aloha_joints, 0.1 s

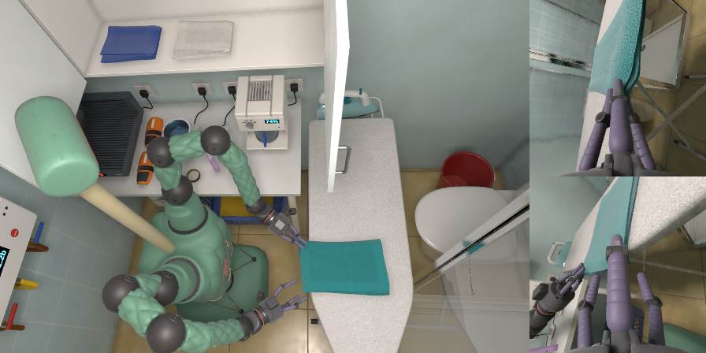R joints 29 -15 77 97 -69 -55 24, 483 -154 897, 79 55 -26, 47 -82 -33, 72. L joints 7 -1 71 100 -41 -57 -51, 499 28 893, 77 -58 -26, -59 -51 -62, 10. Torso joints 170. Camera 543 -349 2297, -13 43 -89, 99 5 -12
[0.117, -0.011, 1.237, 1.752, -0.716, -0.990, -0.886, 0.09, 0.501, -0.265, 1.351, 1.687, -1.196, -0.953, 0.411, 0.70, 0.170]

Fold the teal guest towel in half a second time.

[0.117, -0.011, 1.236, 1.753, -0.718, -0.986, -0.884, 0.00, 0.446, -0.216, 1.367, 1.626, -1.136, -0.940, 0.397, 0.70, 0.170]
